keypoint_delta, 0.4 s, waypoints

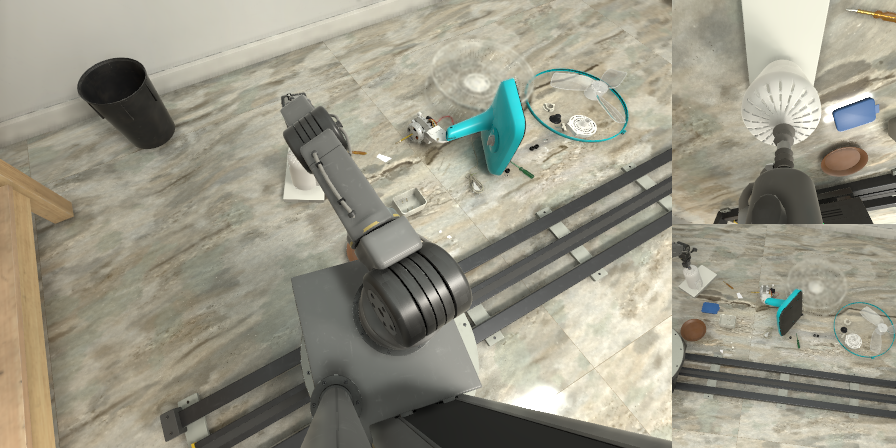R -117 856 674, 0 100 0, 96 0 27, 40. Base. Camera 1057, 0 91 42, 100 0 0

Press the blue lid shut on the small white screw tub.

R567481472501501498500501503 B500500500
